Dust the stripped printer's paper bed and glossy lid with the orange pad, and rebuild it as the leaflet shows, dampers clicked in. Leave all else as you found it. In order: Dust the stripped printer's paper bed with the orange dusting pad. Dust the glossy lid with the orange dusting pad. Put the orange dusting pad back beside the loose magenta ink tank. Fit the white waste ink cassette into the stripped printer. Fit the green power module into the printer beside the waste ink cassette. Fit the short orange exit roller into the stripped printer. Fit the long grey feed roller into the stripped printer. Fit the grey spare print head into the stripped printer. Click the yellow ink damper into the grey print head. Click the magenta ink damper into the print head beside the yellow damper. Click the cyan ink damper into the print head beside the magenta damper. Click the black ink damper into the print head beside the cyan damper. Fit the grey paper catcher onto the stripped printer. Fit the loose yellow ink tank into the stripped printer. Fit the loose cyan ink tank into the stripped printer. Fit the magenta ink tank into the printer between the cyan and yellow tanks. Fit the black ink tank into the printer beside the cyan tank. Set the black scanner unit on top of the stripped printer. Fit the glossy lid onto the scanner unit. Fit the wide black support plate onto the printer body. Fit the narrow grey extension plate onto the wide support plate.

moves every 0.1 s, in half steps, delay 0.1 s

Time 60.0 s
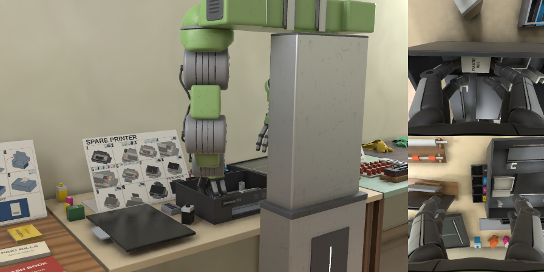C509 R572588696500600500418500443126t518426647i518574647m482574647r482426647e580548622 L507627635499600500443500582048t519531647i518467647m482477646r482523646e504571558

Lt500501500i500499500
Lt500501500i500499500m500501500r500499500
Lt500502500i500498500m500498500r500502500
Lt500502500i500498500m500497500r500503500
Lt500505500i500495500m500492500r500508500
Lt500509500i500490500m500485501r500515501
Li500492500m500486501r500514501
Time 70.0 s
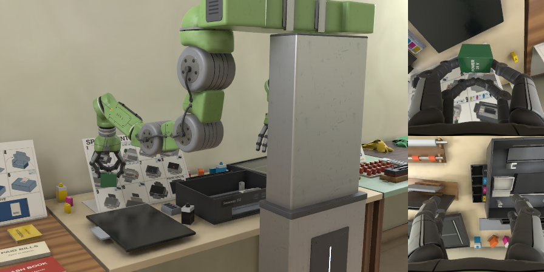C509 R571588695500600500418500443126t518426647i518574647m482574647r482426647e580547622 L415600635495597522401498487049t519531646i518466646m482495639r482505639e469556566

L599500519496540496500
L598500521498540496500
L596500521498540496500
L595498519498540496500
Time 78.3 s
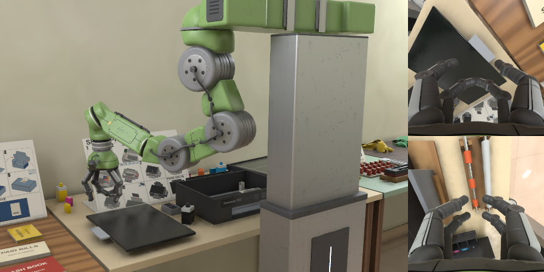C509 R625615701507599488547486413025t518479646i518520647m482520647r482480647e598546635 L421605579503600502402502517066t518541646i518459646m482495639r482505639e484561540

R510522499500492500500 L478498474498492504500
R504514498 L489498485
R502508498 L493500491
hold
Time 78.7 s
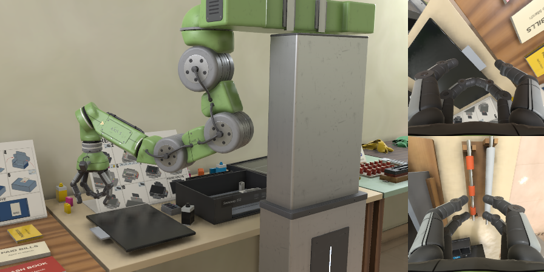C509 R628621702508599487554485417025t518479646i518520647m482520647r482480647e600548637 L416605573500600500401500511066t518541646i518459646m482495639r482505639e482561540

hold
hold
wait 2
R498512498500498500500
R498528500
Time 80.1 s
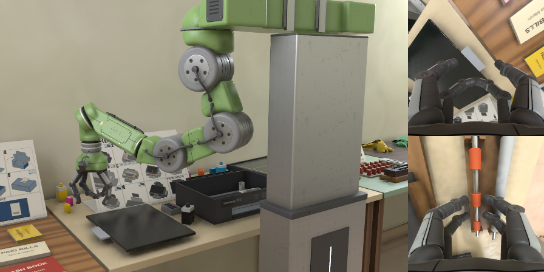C509 R627635702508599488554485417025t518479646i518520647m482520647r482480647e600553638 L415605573500600500401500511066t518541646i518459646m482495639r482505639e482562540

Re500518500
Re500516500
Re500508502
R500498498
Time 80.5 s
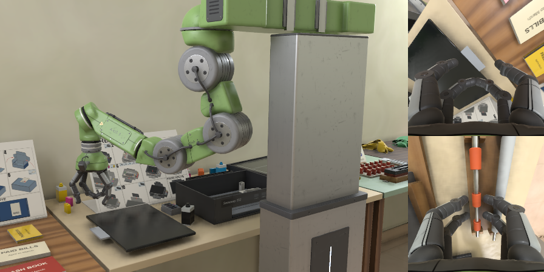C509 R627635702508599488554485417025t518479646i518520647m482520647r482480647e600555638 L415605573500600500401500511066t518541646i518459646m482495639r482505639e482563540

hold
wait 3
R500498500
hold
hold
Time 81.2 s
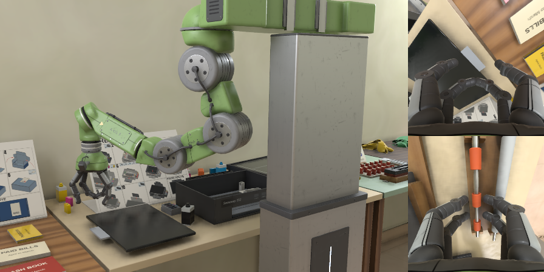C509 R627635702508599488554485417025t518479646i518520647m482520647r482480647e600555638 L415605573500600500401500511066t518541646i518459646m482495639r482505639e482563540

hold
Rt500505500i500495500m500495500r500505500
Rt500509500
Rt500504500i500495500m500495500r500505500
Rt500504500i500495500m500495500r500505500
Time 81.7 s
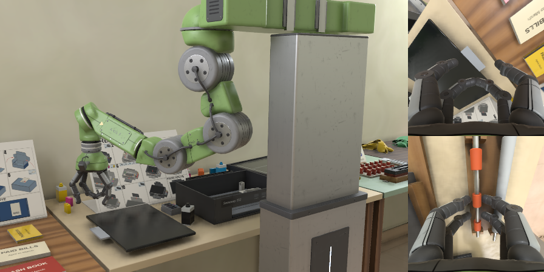C509 R627635702508599488554485417016t518485646i518517647m482517647r482483647e600555638 L415605573500600500401500511066t518541646i518459646m482495639r482505639e482563540

Rt500502499i500495498m500496498r500504498
Rt500509496i500485494m500487494r500513494
Rt500516492i500475487m500477488r500523488
Rt500521489i500470483m500474485r500526485
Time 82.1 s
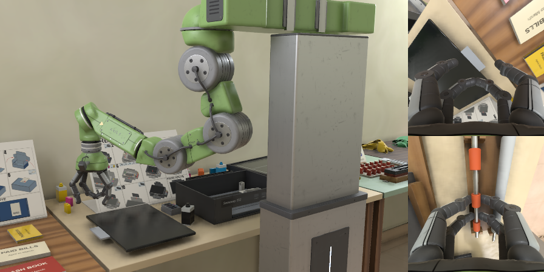C509 R627635702508599488554485417010t518487646i518513646m482510644r482491644e600555638 L415605573500600500401500511066t518541646i518459646m482495639r482505639e482563540

R500490498i500472485m500477487r500523487
R500482496m500478488
R498470496t500519490r500522488
R498458496498500500500
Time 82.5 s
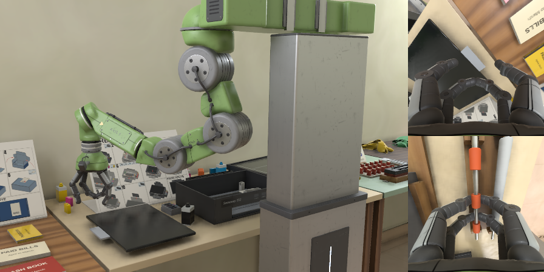C509 R627633702508599488554485417008t518488645i518512645m482508643r482492643e600554638 L415605573500600500401500511066t518541646i518459646m482495639r482505639e482563540

R498456498
R500466498
R500480498
R500488498
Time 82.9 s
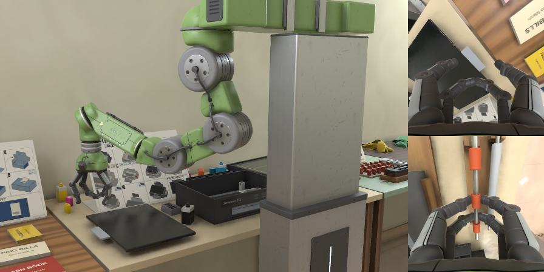C509 R627626702508599487555485418008t518488645i518512645m482508643r482492643e599552637 L415605573500600500401500511066t518541646i518459646m482495639r482505639e482563540

R500492498
hold
hold
hold
R498486496
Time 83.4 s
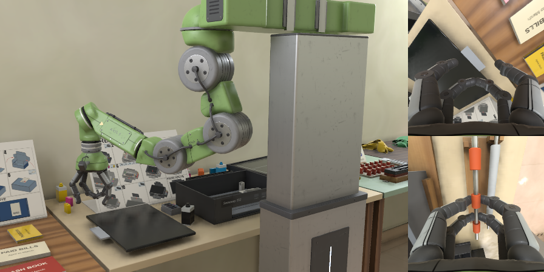C509 R627625702508599487555484418008t518488645i518512645m482508643r482492643e600551637 L415605573500600500401500511066t518541646i518459646m482495639r482505639e482563540

R496470498
R482448496
R462436495
R432438494
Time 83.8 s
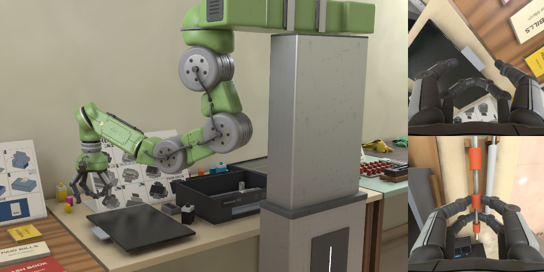C509 R624617702508599487554485418008t518488645i518512645m482508643r482492643e598548636 L415605574500600500401500511066t518541646i518459646m482495639r482505639e482563540

R408450494500498500500
R392468492
R388480492500498500500
R386490492
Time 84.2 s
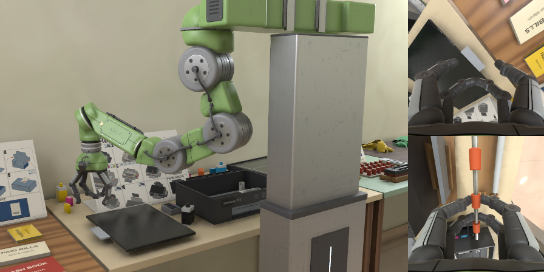C509 R606610701509599488555485418008t518489645i518512645m482508643r482492643e591547633 L415605573500600500401500511066t518541646i518459646m482495639r482505639e482563540

R388494490500500500500
R389498482
R392500472502500500500
R395500462502498500500
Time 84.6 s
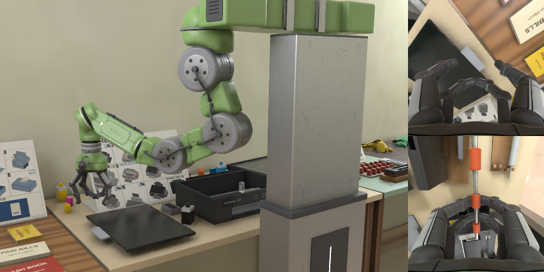C509 R583609699510599488555484418008t518489645i518512645m482508643r482492643e582548630 L415605573500600500401500511066t518541646i518459646m482495639r482505639e482563540

R398498452
R405498441
R412498430
R421498420500498500500
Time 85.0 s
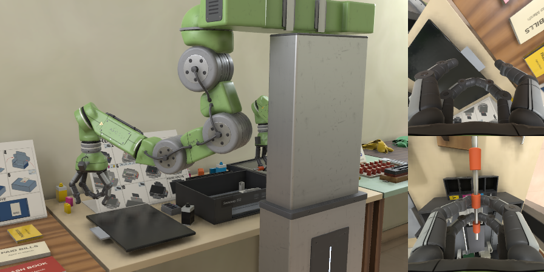C509 R561609687510599489556485419008t518489645i518512645m482508643r482492643e575551619 L415605573500600500401500511066t518541646i518459646m482495639r482505639e482563540

R429498415
R436500408
R441502404
R445508403
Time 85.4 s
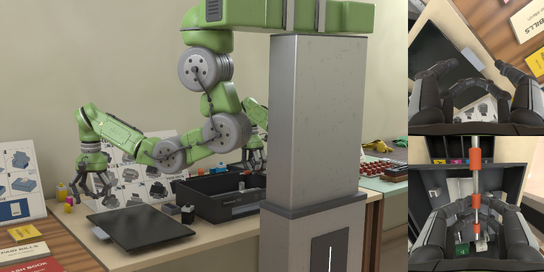C509 R546609669511599490557486419008t518489645i518512645m482508643r482492643e574554606 L415605573500600500401500511066t518541646i518459646m482495639r482505639e482563540

R448514405500498500500t500520489i500473486m500479489
R452524409
R455536418
R466548437
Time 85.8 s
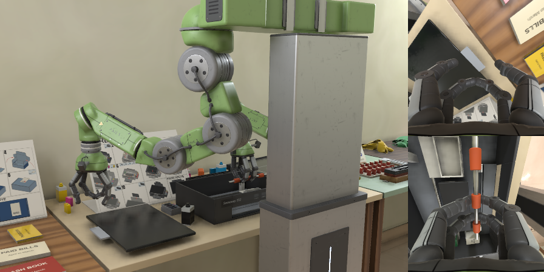C509 R536614651511599491558486419008t518489645i518512645m482508643r482492643e576558596 L415605573500600500401500511066t518541646i518459646m482495639r482505639e482563540

R480554460
R492544481
R499530494
R502516498
